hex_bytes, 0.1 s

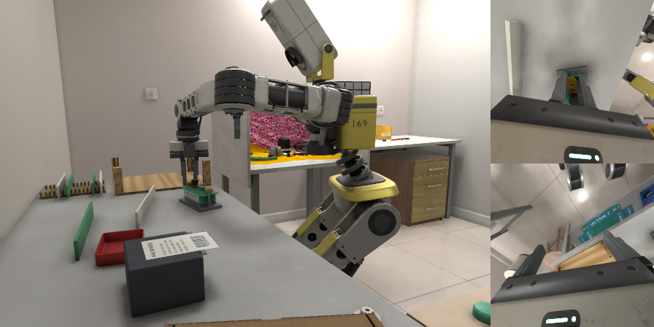R -31 108 1296, 0 100 0, 0 0 -100, 110. L -169 219 996, -1 100 0, 98 1 21, 21. Base. Camera 1022, 0 17 99, 100 2 0

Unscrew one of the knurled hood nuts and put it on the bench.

8008008008008008000007FE7F37ED7FF7FD599FEE800800800
